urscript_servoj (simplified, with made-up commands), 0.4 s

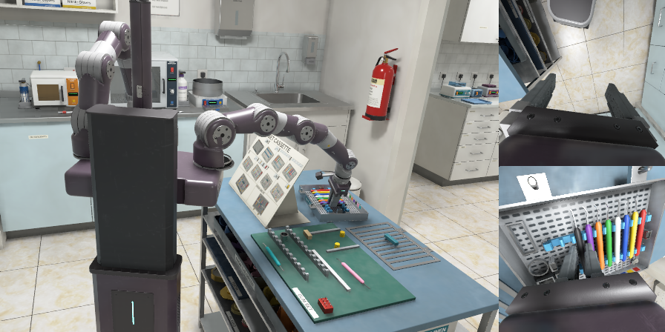R joints 60 82 12 34 23 50 2, 402 -652 36, 30 8 -95, 92 23 31, 16. L joints -7 12 34 107 0 27 7, 386 147 199, 0 0 -100, 0 100 0, 94. Torso joints 834. Base. Camera -1173 -322 776, 93 1 -36, 4 -100 7
right: servoj([1.0516, 1.4241, 0.2097, 0.5847, 0.4016, 0.8731, 0.0263])
right: rq_move(211)
left: servoj([-0.1206, 0.2161, 0.5888, 1.8604, 0.0011, 0.4766, 0.1195])
left: rq_move(0)
set_torso([0.834])
set_base([0.000, 0.000, 0.0000])

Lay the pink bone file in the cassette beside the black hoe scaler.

right: servoj([1.1058, 1.1372, 0.3380, 0.8060, 0.3909, 0.8069, 0.0767])
left: servoj([-0.1201, 0.2151, 0.5891, 1.8616, 0.0014, 0.4760, 0.1188])
set_base([0.000, 0.000, -0.0004])
